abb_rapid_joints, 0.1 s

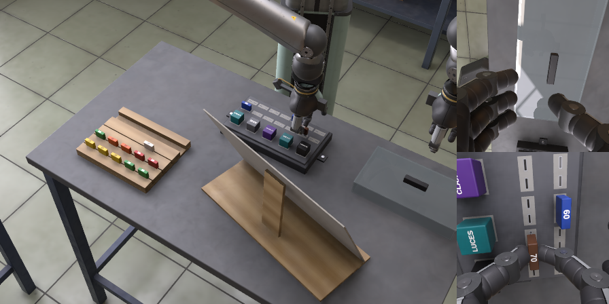R joints 82 14 -110 92 -68 -4 15, 454 -28 927, -8 3 -100, -89 46 8, 2, tips 0 -10 143, 23 77 145, 0 9 145, -23 78 145. L joints 105 33 -124 82 -70 17 -69, 587 279 1055, -6 3 -100, 89 -45 -7, 29, tips 0 24 145, 23 -23 147, 0 -23 147, -23 -23 147. Torso joints 891. Base. Camera 1553 -99 2075, -65 -8 -76, -11 99 -1
T_ROB_R: MoveAbsJ [81.7,14.0,-109.9,92.0,-67.6,-4.5,14.9], vmax, fine, tool0;
T_ROB_R: g_MoveTo 2.0;
T_ROB_R: Set_thumb [0.0,-10.4,143.4];
T_ROB_R: Set_index [23.0,77.4,145.1];
T_ROB_R: Set_middle [0.0,9.4,145.1];
T_ROB_R: Set_ring [-23.0,77.7,145.0];
T_ROB_L: MoveAbsJ [104.6,33.3,-123.6,82.2,-70.1,16.7,-69.4], vmax, fine, tool0;
T_ROB_L: g_MoveTo 29.5;
T_ROB_L: Set_thumb [0.0,24.2,144.8];
T_ROB_L: Set_index [23.0,-23.0,146.9];
T_ROB_L: Set_middle [0.0,-22.9,146.9];
T_ROB_L: Set_ring [-23.0,-22.9,146.9];
Set_torso [890.5];
Set_base [0.0,0.0,0.0];

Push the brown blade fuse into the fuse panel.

T_ROB_R: MoveAbsJ [81.2,13.8,-110.2,91.3,-67.2,-4.6,14.4], vmax, fine, tool0;
T_ROB_R: g_MoveTo 0.0;
T_ROB_R: Set_thumb [0.0,13.4,130.0];
T_ROB_R: Set_index [23.0,77.4,145.0];
T_ROB_R: Set_middle [0.0,-26.3,121.7];
T_ROB_R: Set_ring [-23.0,78.4,145.1];
T_ROB_L: MoveAbsJ [104.6,33.2,-123.7,82.0,-70.1,16.8,-69.5], vmax, fine, tool0;
T_ROB_L: g_MoveTo 29.8;
T_ROB_L: Set_thumb [0.0,24.6,144.9];
T_ROB_L: Set_index [23.0,-23.3,147.0];
T_ROB_L: Set_middle [0.0,-23.3,147.0];
T_ROB_L: Set_ring [-23.0,-23.3,147.0];
Set_base [0.0,0.1,0.0];
